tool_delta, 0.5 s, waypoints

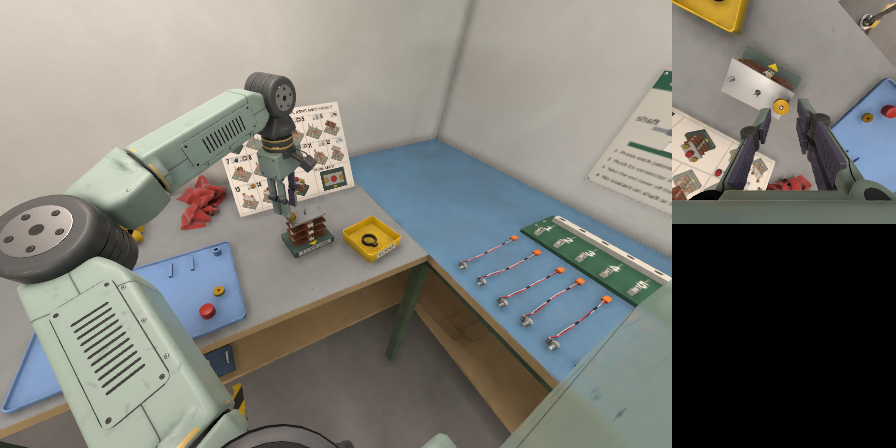R -119 368 502, 0 100 0, -46 0 -89, 33. Base. Camera 1319, 0 65 76, 100 0 0

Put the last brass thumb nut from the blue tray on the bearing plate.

R476577510499500400500 B500500500
